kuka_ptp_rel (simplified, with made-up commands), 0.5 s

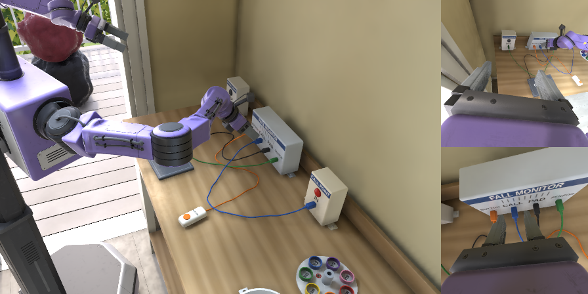R joints 116 72 54 104 36 68 52, 606 -442 99, 60 -29 -74, -43 -90 1, 40. L joints 154 51 59 133 78 40 43, 448 30 341, 64 -58 -50, -67 -74 0, 94. Torso joints 723. Camera -265 -1040 852, 60 51 -62, 66 -75 2

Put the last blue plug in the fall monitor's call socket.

R: PTP_REL {A1 11.10, A2 20.81, A3 2.63, A4 22.22, A5 -7.41, A6 17.89, A7 -15.50}
L: PTP_REL {A1 -0.10, A2 -0.01, A3 -0.05, A4 -0.10, A5 0.03, A6 -0.07, A7 -0.10}
